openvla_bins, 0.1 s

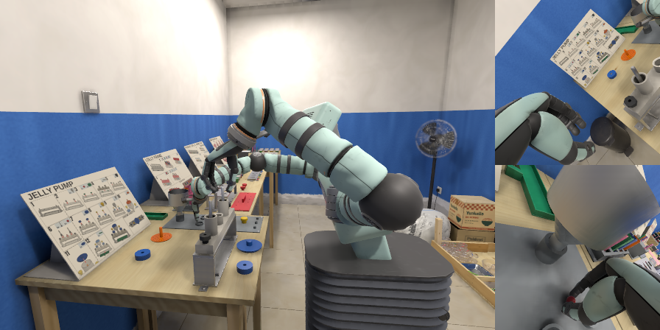R -235 244 1203, 2 98 19, -37 -17 92, 3, tips 13 29 104, 13 51 105, 5 38 54. L -59 51 597, 2 98 18, 97 3 -24, 20, tips 12 -23 104, 17 -56 106, 3 -55 105. Base. Camera 467, -2 -98 -18

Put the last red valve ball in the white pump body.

128 128 128 128 128 128 0 128 128 128 128 128 128 128 128 128 128 128 128 128 128 128 62 128 128 128 128 128 128 128 128 128 128 128 128
